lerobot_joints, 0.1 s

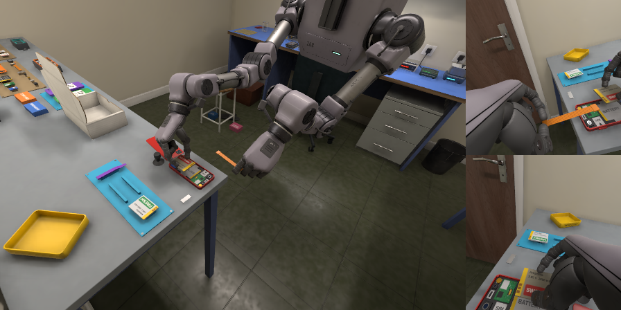R joints 56 -20 41 6 -61 14, 721 38 59, -10 41 -91, 99 13 -5, 18, tips 13 24 124, 22 67 126, 5 46 62, -12 43 56, -28 41 50. L joints 26 -10 101 -8 -85 30, 611 197 91, 16 -34 -93, -91 -41 0, 1, tips 16 -36 108, 22 -57 110, 5 -46 62, -12 -43 56, -28 -41 51. Torso joints 392. Base. Camera 903 503 521, -48 -57 -67, -81 59 8
{"right_j1.pos": 56.1, "right_j2.pos": -20.4, "right_j3.pos": 40.6, "right_j4.pos": 5.7, "right_j5.pos": -60.7, "right_j6.pos": 13.6, "right_grip.pos": 18, "right_thumb_x.pos": 13.4, "right_thumb_y.pos": 23.6, "right_thumb_z.pos": 124.4, "right_index_x.pos": 22.3, "right_index_y.pos": 67.1, "right_index_z.pos": 125.8, "right_middle_x.pos": 5.0, "right_middle_y.pos": 45.6, "right_middle_z.pos": 62.1, "right_ring_x.pos": -11.8, "right_ring_y.pos": 43.4, "right_ring_z.pos": 55.9, "right_little_x.pos": -27.9, "right_little_y.pos": 40.6, "right_little_z.pos": 50.4, "left_j1.pos": 26.5, "left_j2.pos": -10.0, "left_j3.pos": 101.2, "left_j4.pos": -8.5, "left_j5.pos": -85.3, "left_j6.pos": 30.2, "left_grip.pos": 1, "left_thumb_x.pos": 16.1, "left_thumb_y.pos": -35.7, "left_thumb_z.pos": 107.7, "left_index_x.pos": 21.7, "left_index_y.pos": -56.9, "left_index_z.pos": 110.2, "left_middle_x.pos": 5.0, "left_middle_y.pos": -45.6, "left_middle_z.pos": 62.2, "left_ring_x.pos": -11.8, "left_ring_y.pos": -42.9, "left_ring_z.pos": 55.7, "left_little_x.pos": -27.9, "left_little_y.pos": -40.7, "left_little_z.pos": 50.8, "t1.pos": 391.6, "forward.pos": 0.0, "left.pos": 0.0, "turn_left.pos": 0.0}

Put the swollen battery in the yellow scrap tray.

{"right_j1.pos": 56.6, "right_j2.pos": -20.3, "right_j3.pos": 39.8, "right_j4.pos": 5.9, "right_j5.pos": -60.4, "right_j6.pos": 13.6, "right_grip.pos": 3, "right_thumb_x.pos": 15.7, "right_thumb_y.pos": 37.7, "right_thumb_z.pos": 121.4, "right_index_x.pos": 21.3, "right_index_y.pos": 53.3, "right_index_z.pos": 121.8, "right_middle_x.pos": 5.0, "right_middle_y.pos": 45.6, "right_middle_z.pos": 62.0, "right_ring_x.pos": -11.8, "right_ring_y.pos": 43.4, "right_ring_z.pos": 56.0, "right_little_x.pos": -27.6, "right_little_y.pos": 40.7, "right_little_z.pos": 50.3, "left_j1.pos": 26.8, "left_j2.pos": -10.1, "left_j3.pos": 100.9, "left_j4.pos": -8.6, "left_j5.pos": -85.2, "left_j6.pos": 30.2, "left_grip.pos": 0, "left_thumb_x.pos": 17.3, "left_thumb_y.pos": -40.5, "left_thumb_z.pos": 105.7, "left_index_x.pos": 21.8, "left_index_y.pos": -51.5, "left_index_z.pos": 107.0, "left_middle_x.pos": 5.0, "left_middle_y.pos": -45.6, "left_middle_z.pos": 62.2, "left_ring_x.pos": -11.9, "left_ring_y.pos": -42.8, "left_ring_z.pos": 55.8, "left_little_x.pos": -27.9, "left_little_y.pos": -40.7, "left_little_z.pos": 50.8, "t1.pos": 391.6, "forward.pos": 26.3, "left.pos": -23.4, "turn_left.pos": 1.7}
